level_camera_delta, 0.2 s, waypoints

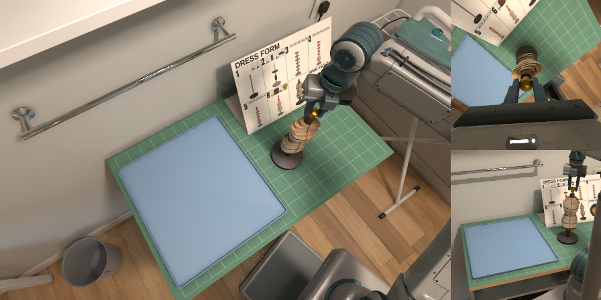R 243 575 351, -1 100 0, 99 1 -11, 26. Camera 893, 1 92 38, 100 -1 0

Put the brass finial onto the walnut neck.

R500502500500507500474
